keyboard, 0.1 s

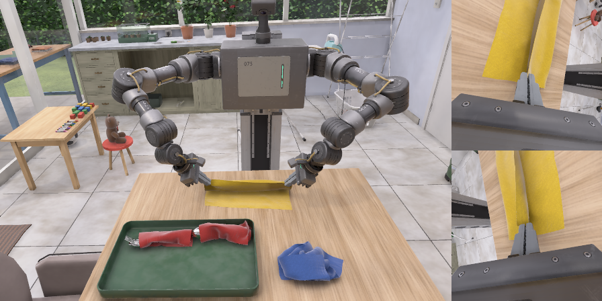R -100 682 1014, 55 77 31, -5 40 -91, 2. L 204 680 986, -48 79 38, 5 -41 91, 2. Base. Camera 756, -2 48 88, 100 4 0

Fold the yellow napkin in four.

R> f4 s3 x2 L> f5 s7 i1
